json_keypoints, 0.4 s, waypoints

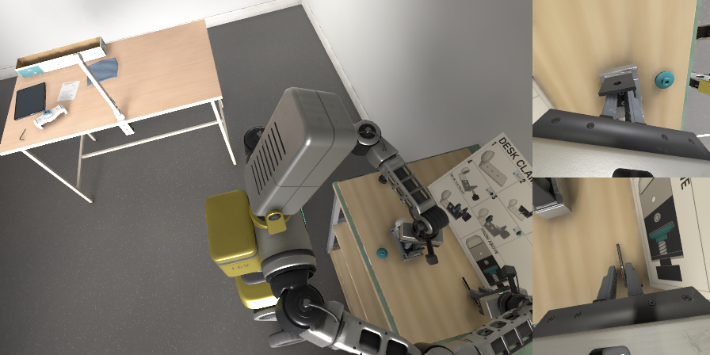R 572 -246 62, -2 42 -91, 100 4 0, 17. L 449 -69 58, 0 0 -100, -92 40 0, 13. Base. Camera 42 -331 1106, 0 52 -86, 97 -20 -11
{"right": {"points": [573.6, -297.2, 170.5, 553.3, -247.3, 61.7, 590.1, -245.7, 61.8]}, "left": {"points": [449.0, -69.3, 178.1, 433.9, -62.4, 58.0, 464.6, -75.8, 58.1]}, "base": [0.0, 0.0, 0.000]}

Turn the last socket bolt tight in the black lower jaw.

{"right": {"points": [573.9, -297.1, 170.5, 553.3, -247.3, 61.7, 590.2, -245.6, 61.7]}, "left": {"points": [449.4, -69.4, 178.1, 435.0, -77.9, 58.1, 463.5, -60.4, 58.1]}, "base": [0.2, 0.0, 0.001]}
